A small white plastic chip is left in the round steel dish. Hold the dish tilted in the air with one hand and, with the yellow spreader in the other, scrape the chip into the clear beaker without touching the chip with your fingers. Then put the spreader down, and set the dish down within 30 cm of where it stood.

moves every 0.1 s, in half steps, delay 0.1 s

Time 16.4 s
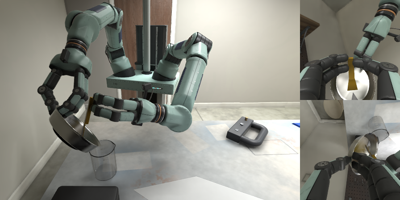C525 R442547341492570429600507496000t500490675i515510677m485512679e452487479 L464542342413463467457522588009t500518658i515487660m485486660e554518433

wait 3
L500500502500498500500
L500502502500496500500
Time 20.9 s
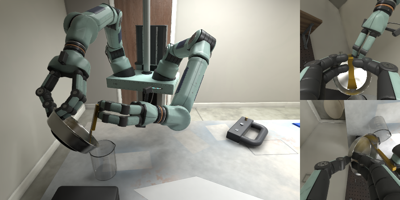C525 R440548341492570429600507496000t500490676i515510677m485512678e451487478 L467548344415466458450522584009t500518658i515487660m485486660e558515434

L512496507e502488504
L512496509
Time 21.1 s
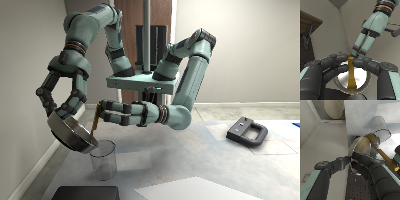C525 R440548341492570429600507496000t500490676i515510677m485512678e451488478 L468547344415467458450522584009t500518658i515487660m485486660e558514435

Rm500469481 L512496509
L512496509
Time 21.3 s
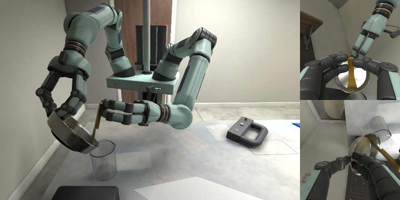C525 R440548341492570429600507496000t500490676i515510677m485512678e451488478 L470547345416466458450522584009t500518658i515487660m485486660e559513435

L512496509
L512496507t500483488m500513492
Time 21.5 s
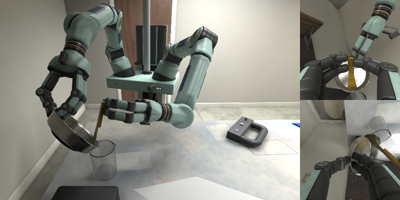C525 R440548341492570429600507496000t500490676i515510677m485512678e451488478 L471547346416467458450522584009t500518658i515487660m485486660e560512436

L512496507
L512496509
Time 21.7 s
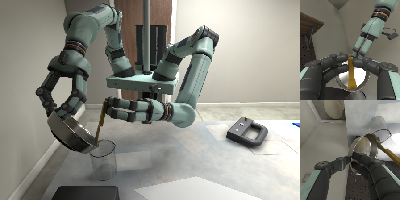C525 R440548341492570429600507496000t500490676i515510677m485512678e451488478 L472546347416467458450522584009t500518658i515487660m485486660e561511436

L512496509
L510494509
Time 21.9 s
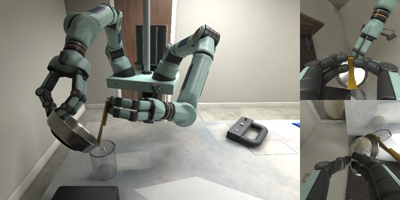C525 R440548341492570429600507496000t500489676i515510677m485512678e451488478 L474546348416467458450522584009t500518658i515487660m485486660e562510436

L513488511
L515484513
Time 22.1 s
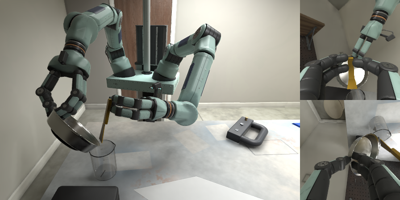C525 R440548341492570429600507496000t500489676i515510677m485512678e451488478 L475545349415467458450522584009t500518658i515487660m485486660e563509437

L510486509
hold
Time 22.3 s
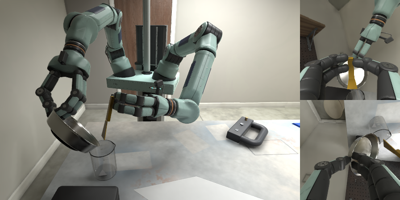C525 R440548341492570429600507496000t500489676i515510677m485512678e451488478 L476543350416467458450522584009t500518658i515487660m485486660e565507438

hold
hold
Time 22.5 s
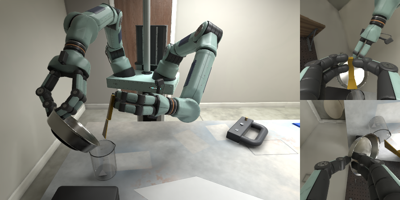C525 R440548341492570429600506496000t500489676i515510677m485512678e451488478 L476544350415467458450522584009t500518658i515487660m485486660e565507438

R500496502
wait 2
R502496508502502494500 L524502505506500494500
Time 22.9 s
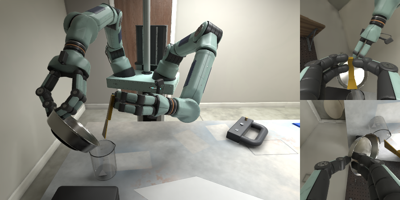C525 R440548341492570429600507496000t500489676i515510677m485512678e451487478 L476544350415467458450522584009t500518658i515487660m485486660e564507438

R507496516506506492500 L551504509511502487500
R509494524507510490500 L579502514517502481500
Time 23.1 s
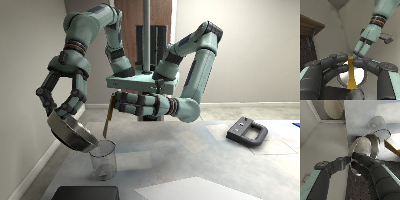C525 R441548342493572431600504494000t500489676i515510677m485512678e451487478 L481544350414472457451520585009t500518658i515487660m485486660e567504440

R513496527509514486500 L591506517521504475500
R514496531511516483500 L591508513521504471500
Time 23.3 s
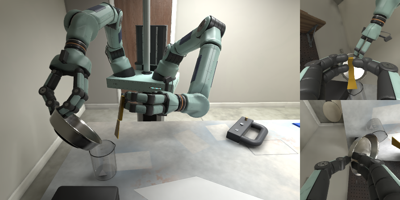C525 R442548344493574433600501491000t500489676i515510677m485512678e452486479 L488545352412480457453519586009t500518658i515487660m485486660e571497445

R514496535513516483500 L581510512518504469500
R514496535513516481500 L569512511518502467500
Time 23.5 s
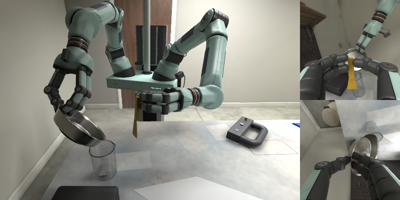C525 R443548348493577437599496485000t500489676i515510678m485511678e453485480 L498546353410492457456517588009t500518658i515487660m485486660e573491449

R514498535513516481500 L563514509516502465500
R514498535513516481500 L554514507516502465500
